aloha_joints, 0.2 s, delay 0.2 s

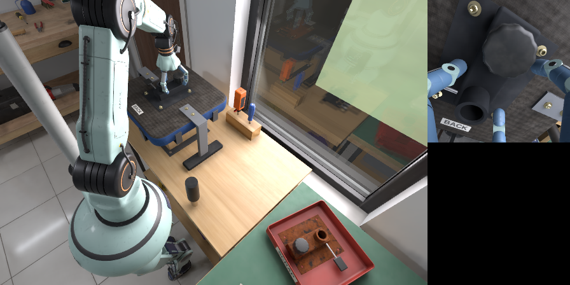R joints -40 26 96 -4 55 132, 395 329 294, 0 0 -100, 0 -100 0, 89, tips 0 -53 147, 45 26 146, -45 26 146. Torso joints 316. Base. Camera 11 -409 916, 40 47 -79, 76 -65 0
[-0.701, 0.449, 1.669, -0.069, 0.962, 2.311, 0.62, 0.000, -0.053, 0.147, 0.045, 0.026, 0.146, -0.045, 0.026, 0.146, 0.316, 0.000, 0.000, 0.000]

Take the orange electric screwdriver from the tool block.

[-0.707, 0.388, 1.583, -0.064, 1.112, 2.305, 0.62, 0.000, -0.053, 0.147, 0.045, 0.026, 0.146, -0.045, 0.027, 0.146, 0.316, 0.000, 0.000, 0.000]
